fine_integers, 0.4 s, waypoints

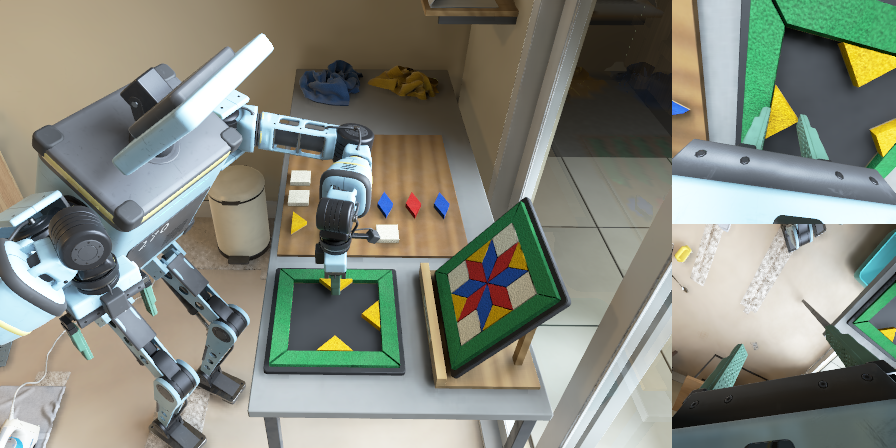R 332 -317 251, 0 0 -100, 20 98 0, 110. L 487 124 34, 0 1 -100, 49 -87 0, 38. Base. Camera 927 -615 988, -38 64 -67, 86 51 0
33207,-31727,25100,-3135,-31253,-60,11000,48733,12439,3355,-30318,-8023,-48,3818,0,0,0

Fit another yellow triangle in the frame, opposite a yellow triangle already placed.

33264,-31673,25083,-3052,-31229,-80,11000,48789,12358,3379,-30282,-8163,-54,5318,-22,9,2
